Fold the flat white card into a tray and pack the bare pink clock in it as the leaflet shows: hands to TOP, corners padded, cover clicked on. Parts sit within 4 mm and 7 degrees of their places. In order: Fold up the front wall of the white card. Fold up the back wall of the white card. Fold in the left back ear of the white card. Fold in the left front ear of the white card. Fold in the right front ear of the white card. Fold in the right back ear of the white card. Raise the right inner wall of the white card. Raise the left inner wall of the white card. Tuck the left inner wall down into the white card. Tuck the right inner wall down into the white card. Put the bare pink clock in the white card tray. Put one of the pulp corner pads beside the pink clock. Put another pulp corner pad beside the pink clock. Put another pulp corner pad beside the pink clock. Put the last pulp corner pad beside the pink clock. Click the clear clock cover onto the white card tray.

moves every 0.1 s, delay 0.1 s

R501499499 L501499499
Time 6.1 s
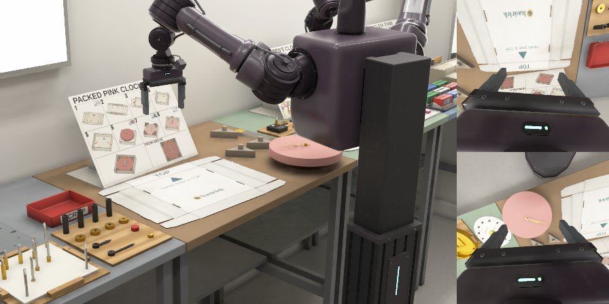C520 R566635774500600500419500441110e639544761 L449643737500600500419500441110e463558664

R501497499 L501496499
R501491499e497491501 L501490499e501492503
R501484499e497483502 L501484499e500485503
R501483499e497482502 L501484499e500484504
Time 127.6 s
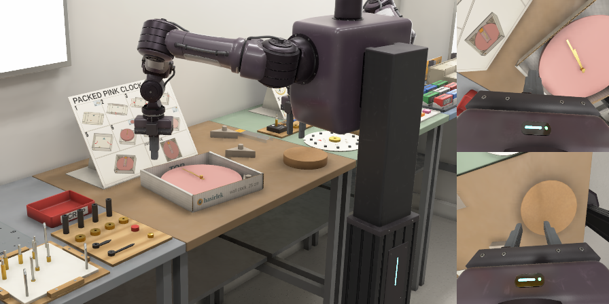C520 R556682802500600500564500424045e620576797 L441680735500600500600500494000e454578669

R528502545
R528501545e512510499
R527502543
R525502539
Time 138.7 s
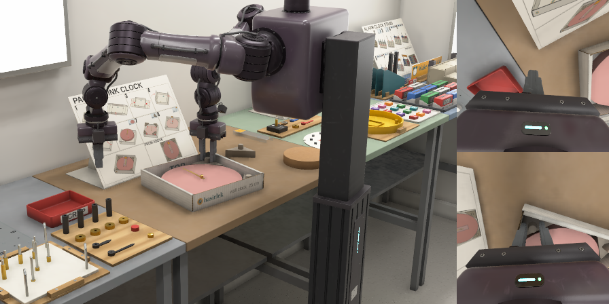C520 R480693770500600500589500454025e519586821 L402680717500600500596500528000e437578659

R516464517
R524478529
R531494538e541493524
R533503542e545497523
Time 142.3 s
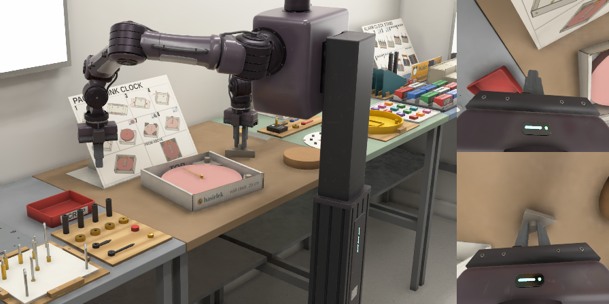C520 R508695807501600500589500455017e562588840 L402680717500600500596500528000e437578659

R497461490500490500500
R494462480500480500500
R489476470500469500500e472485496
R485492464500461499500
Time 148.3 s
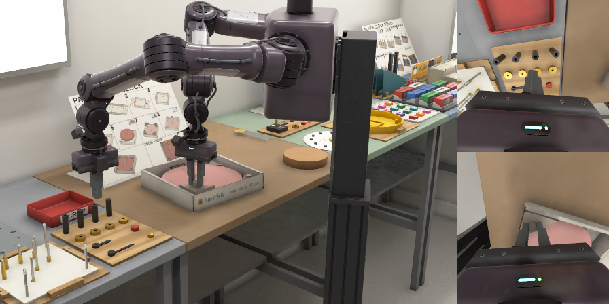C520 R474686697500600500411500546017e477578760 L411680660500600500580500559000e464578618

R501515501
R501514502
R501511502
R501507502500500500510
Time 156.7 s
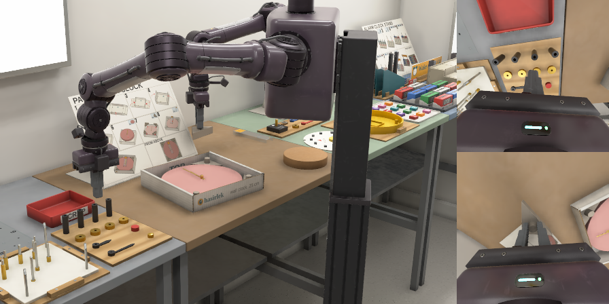C520 R471678805500600500526500403017e534588836 L411680661500600500580500559000e464578618

R483496448500488500500e454490481
R483497447499488500500e453487476
R482498447499487501500e455486473
R482498448500487501500e455488467
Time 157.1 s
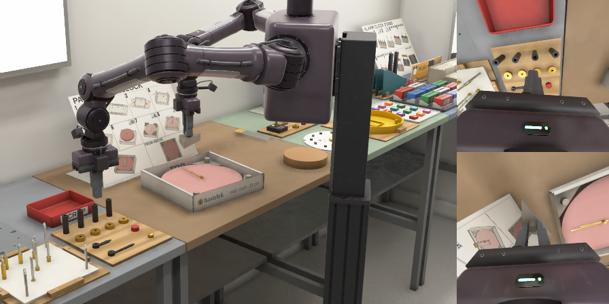C520 R464677785501600500542500409017e514583828 L411680661500600500580500559000e464579618

R482499449500488500500
R483499449500488500500
R483498449500487500500
R483497449499488501500
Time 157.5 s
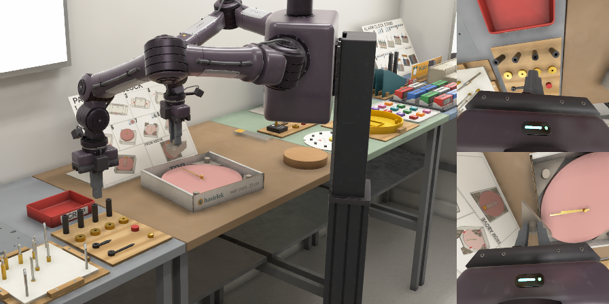C520 R454677760500600500561500420017e496580813 L411680660500600500580500559000e464579618

R484498452499489501500e473498458
R487498461500490500500e479497463
R490499471500493500500
R495503485499496501500
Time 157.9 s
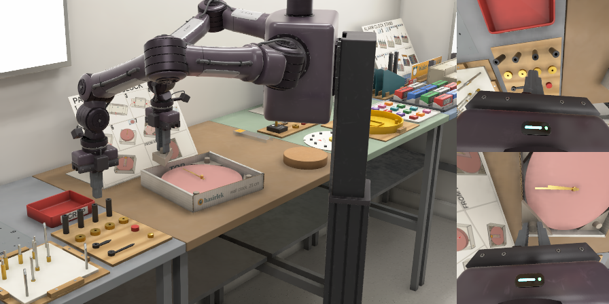C520 R446676739501600500573500432017e484580796 L411680660500600500580500559000e464579618

R500506497
R502506502
R502504502500500500500
hold
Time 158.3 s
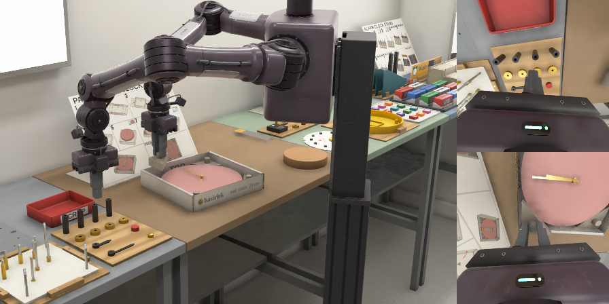C520 R445678735500600499576500435017e483581793 L411680660500600500580500559000e464579618

hold
R501499500
hold
hold
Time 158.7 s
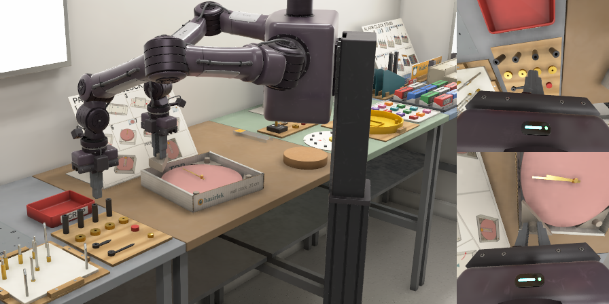C520 R445679735500600500576500435017e483582793 L411680660500600500580500559000e464579618

hold
R501499502
R501500503
hold
hold
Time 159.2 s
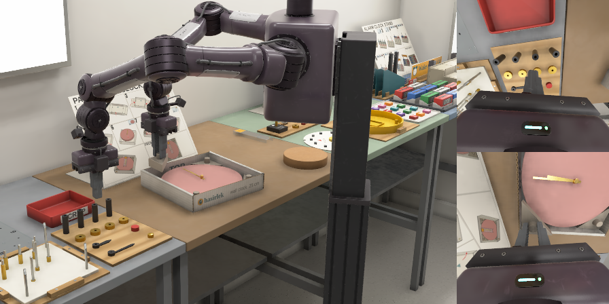C520 R445679736500600500576500435017e483582793 L411680660500600500580500559000e464579618

hold
R501507501
R500514502
R494515502
R489512502
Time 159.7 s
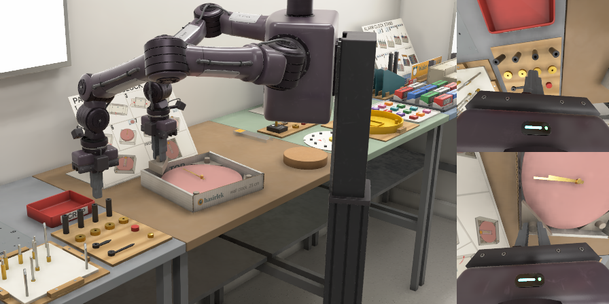C520 R445682736500600500576500435017e482584793 L411680660500600500580500559000e464579618

R491508501
R496505501
R500508501
R501513501
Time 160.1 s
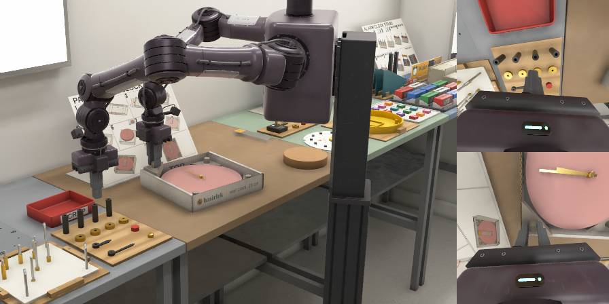C520 R441686736500600500576499435017e481586790 L411680660500600500580500559000e464579618

R502515501
R502514501
R502511501
R502507501500500500510
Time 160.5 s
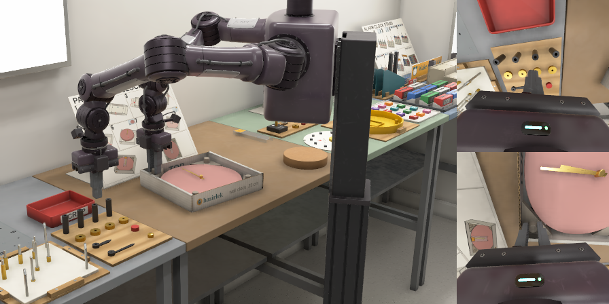C520 R441692736500600500576500435017e481590789 L411680660500600500580500559000e464579618

R502503500500500500508
R502501500
hold
hold
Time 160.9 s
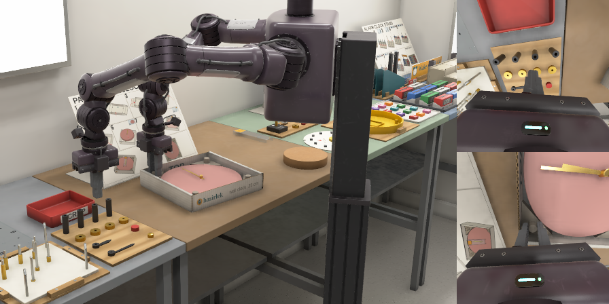C520 R441695736500600500576500435024e481591789 L411680660500600500580500559000e464579618

hold
hold
hold
R501485501e499490500
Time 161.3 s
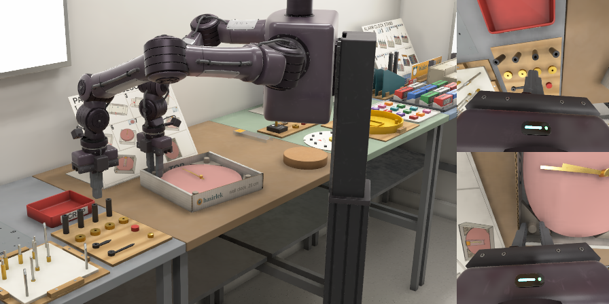C520 R441695736500600500576500435025e481591789 L411680660500600500580500559000e464579618

R502470503500499500533e501481505
R508461511500496500500e507477516
R516463521500492500500e512476523
R525477533500488500500
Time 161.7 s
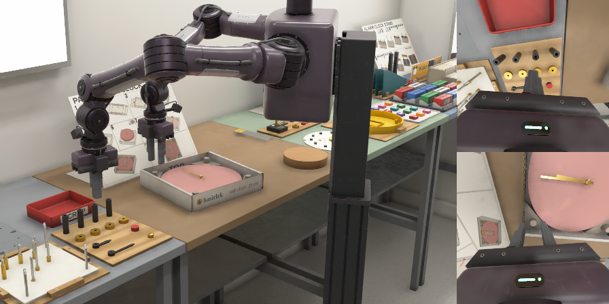C520 R443682739500600500579500438039e482584793 L411681660500600500580500559000e464578618

R530492541500485500500
R533501545500483500500
R533502546500483500500
R533501545500483499500e534494535
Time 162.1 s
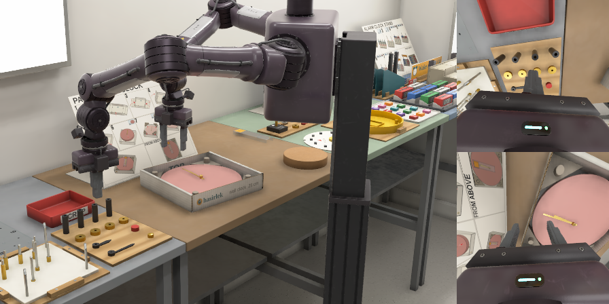C520 R454679754499600500589500455058e493579810 L411680661500600500580500559000e464579618

R533501544500483499500e537496533
R533501544500483500500e541498531
R533501545501483500500
R533501545501483500500e549509527
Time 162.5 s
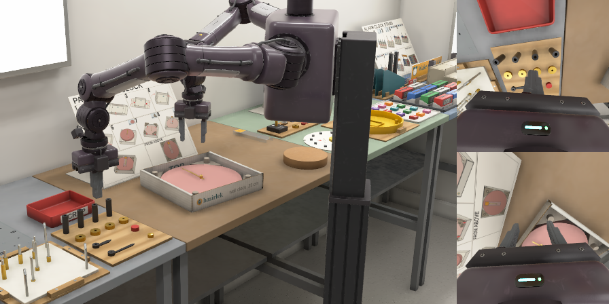C520 R470679776500600499599500483058e511577825 L411680660500600500580500559000e464579618

R532501545500483500500e555515525
R533502545500482500500
R533501544501482500500
R533501543501483500500
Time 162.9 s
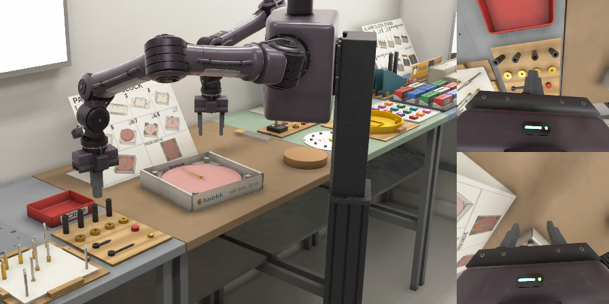C520 R484680796500600499600501510058e536582836 L411680661500600500580500559000e464579618

R532501543500483499500
R532502544500483499500
R533501544501482500500e549515493
R533501544501482500500e544505490 Le499500503
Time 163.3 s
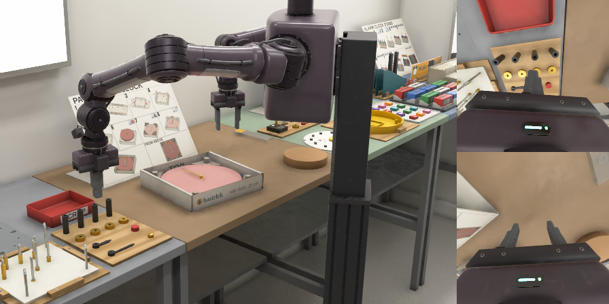C520 R496681813500600499595500532058e563591837 L411680661500600500580500559000e464579618

R533501544500483500500e536496490
R532501544500483500500e530491490
R531500543501483500500e523485491 Le498500504
R532501542501483500500e518485492
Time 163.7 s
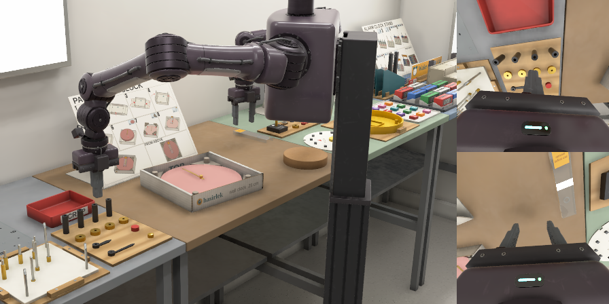C520 R512681835500600499581501558058e581591832 L411680661500600500580500559000e464578618

R530501540501483500500 Le499503501
R524500533501486501500
R519501524500490500500
R511503512
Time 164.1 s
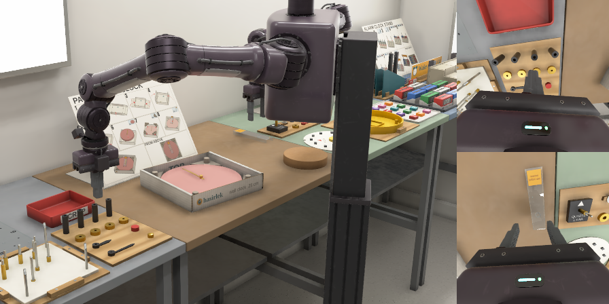C520 R524682852500600500566501575058e589587828 L411680661500600500580500559000e464579618

R503506503
R500504499501499500500
hold
hold
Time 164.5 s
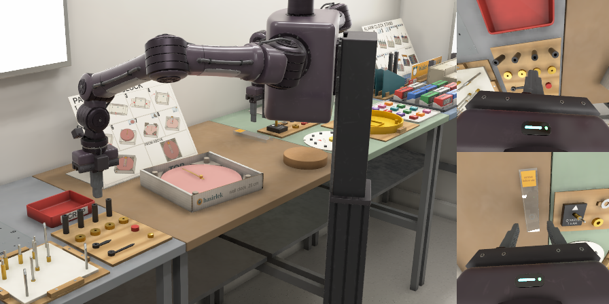C520 R526684854500600500564500577058e589586828 L411680661500600500580500559000e464579618

hold
hold
hold
R500499498
R499499497
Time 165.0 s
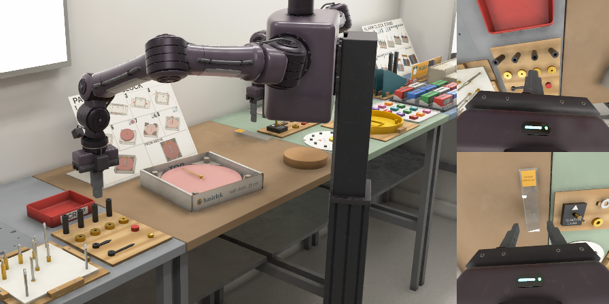C520 R526684854500600500564500577058e589586828 L411680661500600500580500559000e464579618

hold
hold
hold
R502511498500501500494
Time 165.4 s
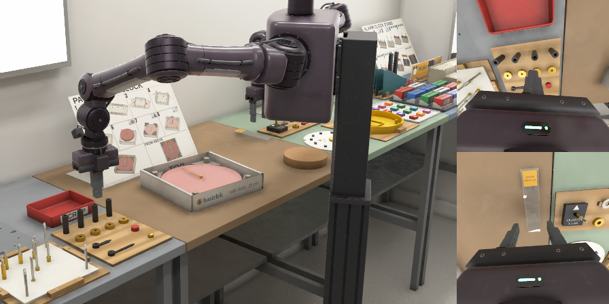C520 R525684853500600500564500577058e589586828 L411680661500600500580500559000e464579618

R502523497
R502530497
R501532498
R501526498
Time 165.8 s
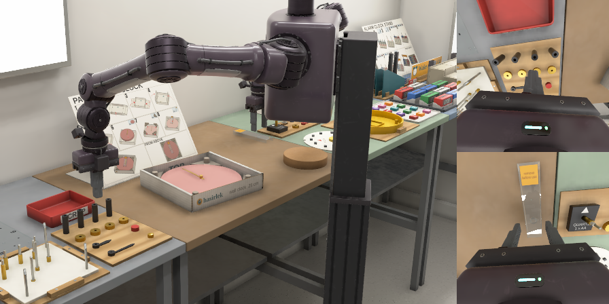C520 R526695853501600499565500576052e585586830 L411680661500600500580500559000e464579618

R501518498
R501509499
R502502499
hold
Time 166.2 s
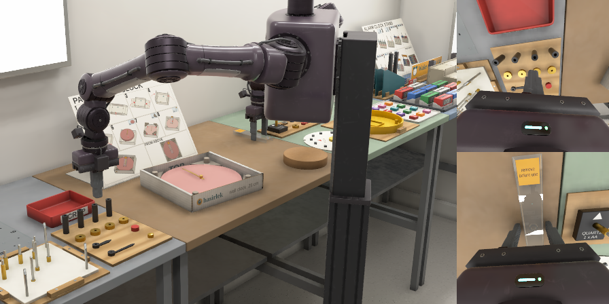C520 R526702853500600500565500576052e581587832 L411680661500600500580500559000e464579618

R501498499500500500460
R500499499500500500460
R500500499500500500460
hold
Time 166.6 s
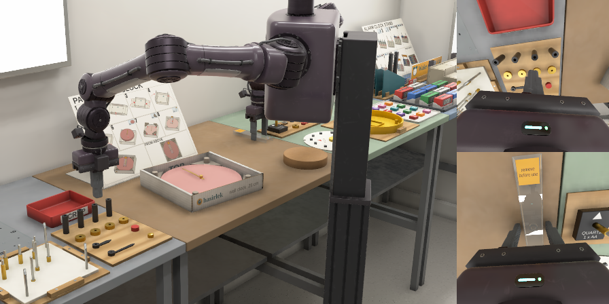C520 R526702853500600500565500576052e581587832 L411680661500600500580500559000e464579618

R501499499500500501460
R501499499500500501490
R501499498500500500490
R501499499500500500490
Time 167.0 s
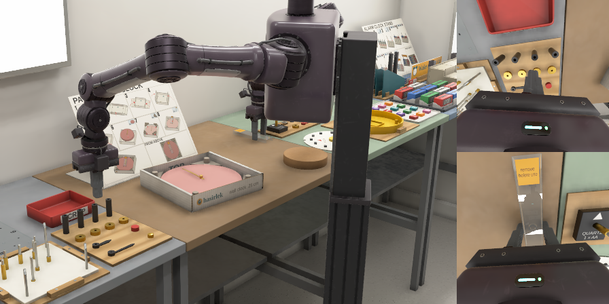C520 R526702853500600499565501576039e581587832 L411680661500600500580500559000e464579618

hold
R501499499
hold
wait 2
R501485499
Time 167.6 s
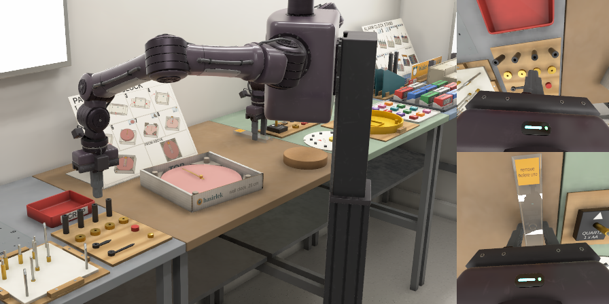C520 R526702852500600499565501576039e581587832 L411680661500600500580500559000e464579618

R500469499
R501457498e515497492
R500452494e514499492
R493459481
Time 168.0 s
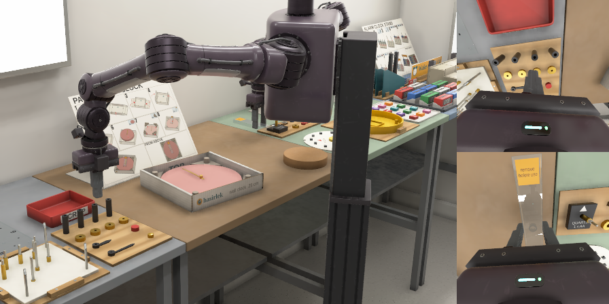C520 R526688852500600500565501576039e587585829 L411680661500600500580500559000e464579618

R487473466500501499500e500494500
R483487455500502499500e489490505
R481496450
R480500449500501500500
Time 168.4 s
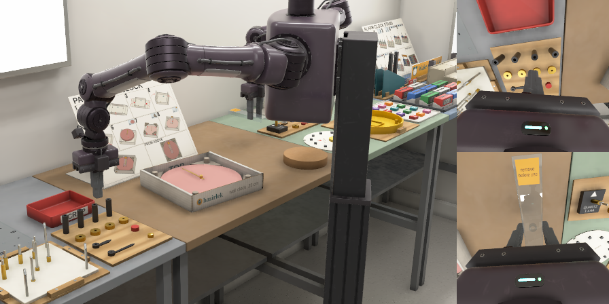C520 R520678837500600500566500575039e588583828 L411680661500600500580500559000e464579618

R482500449500502500500
R482500449500502500500
R481500450499502501500
R481500450499502501500
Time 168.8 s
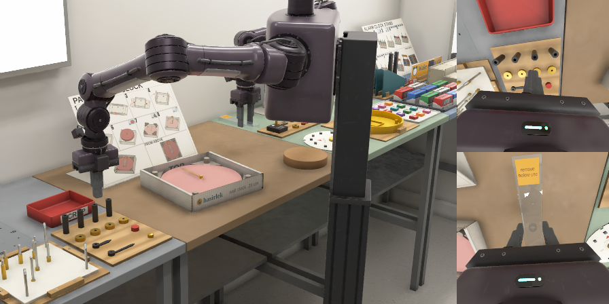C520 R511678815500600500568500574039e579585832 L411680661500600500580500559000e464579618

R481500450500502500500
R481501449
R481501449500502500500
R482500450e435514499
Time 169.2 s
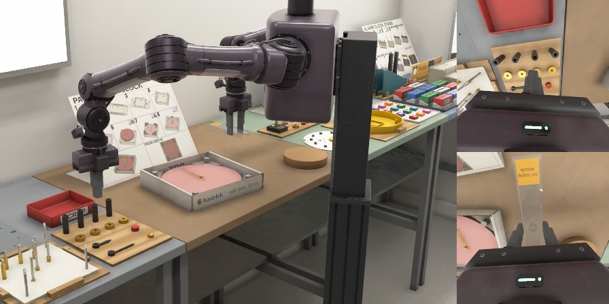C520 R502679793500600500570500572039e560591838 L411680661500600500580500559000e464579618

R482500449499502500500e431508492
R481500450e429501485
R481500449500502500500e427496477
R481499449500502500500e429486470
